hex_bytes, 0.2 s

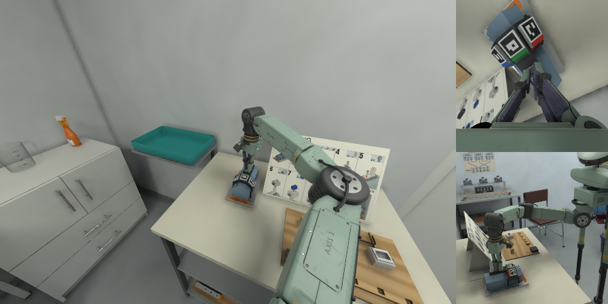R 98 441 571, 0 100 0, -54 0 84, 5. Base. Camera 1359, 0 53 85, 100 0 0

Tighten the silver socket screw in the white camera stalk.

8078098018017FED5EFFE800800800
